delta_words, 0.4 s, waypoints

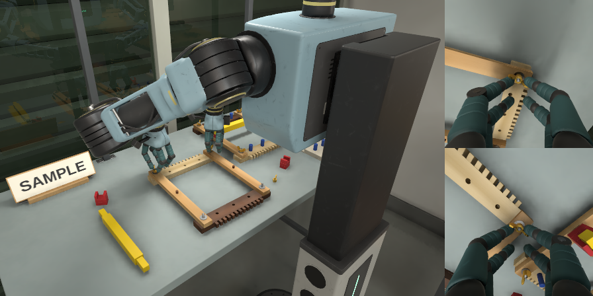R -24 587 1014, 0 100 0, 14 0 99, 14, tips 19 -15 131, 19 16 131, -19 16 131, -19 -15 131. L -203 586 897, 0 100 1, -81 0 59, 15, tips 18 16 132, 19 -15 131, -19 -15 131, -19 15 131. Base. Camera 641, 0 50 86, 100 -1 0

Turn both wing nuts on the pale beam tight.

R left 13 near 15 cw 63 close 1t500500500i500500500m500500500r500500500 L right 8 down 1 near 18 cw 63 tipleft 1 close 1t500500499i500500500m500500500r500500500 B500500500
